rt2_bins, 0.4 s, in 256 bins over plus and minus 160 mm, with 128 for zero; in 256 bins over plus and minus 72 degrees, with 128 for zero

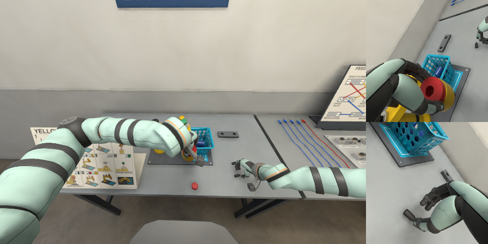R 377 -270 45, 0 0 -100, 97 26 0, 24, tips 12 21 104, 20 57 105, 6 58 105. L 374 -18 236, 0 1 -100, -91 42 0, 45, tips 13 -11 104, 20 -68 105, 5 -69 105. Base. Head 2 40. Camera 113 1 633, 72 2 -70, 3 -100 0

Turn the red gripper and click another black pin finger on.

0 128 129 103 128 128 128 180 128 129 128 128 128 128 128 128 128 128 128 128 128 128 128 160 128 126 127 128 129 128 128 129 128 128 128 128 128 128
